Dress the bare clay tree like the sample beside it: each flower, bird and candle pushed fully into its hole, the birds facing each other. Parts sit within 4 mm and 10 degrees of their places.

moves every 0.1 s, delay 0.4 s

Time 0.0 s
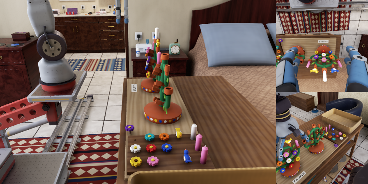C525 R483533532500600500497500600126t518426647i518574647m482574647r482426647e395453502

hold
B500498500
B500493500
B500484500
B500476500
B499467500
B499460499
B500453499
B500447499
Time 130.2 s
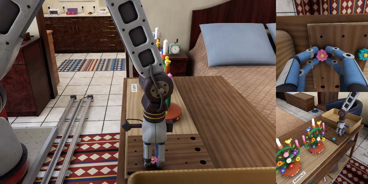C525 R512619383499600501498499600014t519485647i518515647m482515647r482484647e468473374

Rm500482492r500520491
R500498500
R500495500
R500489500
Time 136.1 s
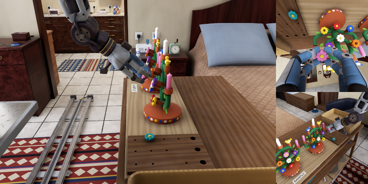C525 R507571442578561512492490599009t519487645i518513646m482512646r482488646e433448409

R505502524499502492500i502483493m502484493r502518492
R509503513i502483493m502484493r502518492
R510502504501500499500i502483493m502484493r502518492
R507502502i502483493m502484493r502518492
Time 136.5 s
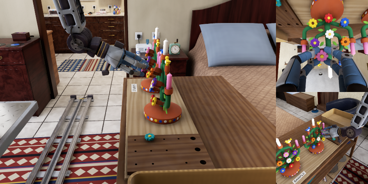C525 R507570457591541504497498600009t519487645i518513646m482512646r482488646e431459426

Ri502483493m502484493r502518492
Ri502483493m502484493r502518492
Ri502483493m502484493r502518492
Ri502483493m502484493r502518492
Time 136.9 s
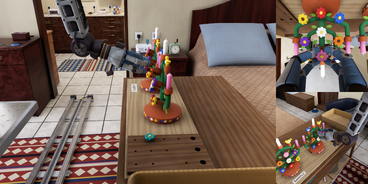C525 R510571462593536502498498600009t519487645i518513646m482512646r482488646e432462428

Ri502483493m502484493r502518492
R501500499500500501500i502483493m502484493r502518492
R502501499500500502500i502483493m502484493r502518492
R504501499i502483493m502484493r502518492
R505501500i502483493m502484493r502518492
R505502500i502483493m502484493r502518492
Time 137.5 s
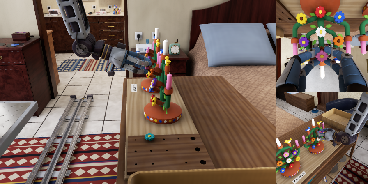C525 R510572462593537503498498600009t519487645i518513646m482512646r482488646e433462428

R505502500i502483493m502484493r502518492
R505502500i502483493m502484493r502518492
R505502500i502483493m502484493r502518492
R504502500i502483493m502484493r502518492
